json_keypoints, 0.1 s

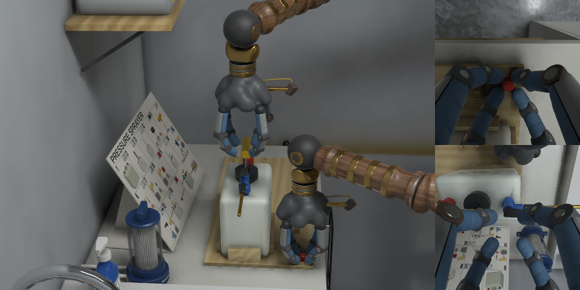R 555 361 315, 0 -1 -100, 36 93 -1, 46, tips 0 -33 179, 32 0 179, 0 33 178, -32 0 178. L 415 322 31, 0 0 -100, -94 33 0, 22, tips 0 21 179, 22 0 179, 0 -20 180, -22 0 179. Base. Camera -191 1672 1084, 47 -76 -45, -86 -52 -3
{"right": {"points": [555.1, 361.8, 435.0, 543.5, 329.9, 315.3, 567.2, 391.2, 314.7], "thumb": [0.0, -32.7, 178.6], "index": [32.3, 0.1, 178.8], "middle": [0.2, 32.7, 178.5], "ring": [-32.0, -0.2, 178.3]}, "left": {"points": [415.8, 321.9, 151.2, 395.6, 328.5, 31.2, 435.1, 314.6, 31.1], "thumb": [0.0, 21.0, 179.1], "index": [22.4, -0.1, 179.1], "middle": [-0.3, -20.4, 179.6], "ring": [-22.2, 0.3, 179.1]}, "base": [0.0, 0.0, 0.000]}

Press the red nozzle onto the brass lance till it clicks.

{"right": {"points": [555.3, 361.7, 435.0, 543.7, 329.9, 315.3, 567.3, 391.0, 314.7], "thumb": [0.0, -32.2, 178.7], "index": [32.7, -0.3, 178.5], "middle": [0.0, 33.3, 178.4], "ring": [-33.1, -0.1, 178.1]}, "left": {"points": [415.6, 322.1, 151.1, 404.9, 325.4, 31.1, 425.1, 318.4, 31.0], "thumb": [0.0, 15.5, 179.1], "index": [16.9, -0.1, 179.1], "middle": [-0.2, -13.9, 179.1], "ring": [-16.7, 0.3, 179.1]}}
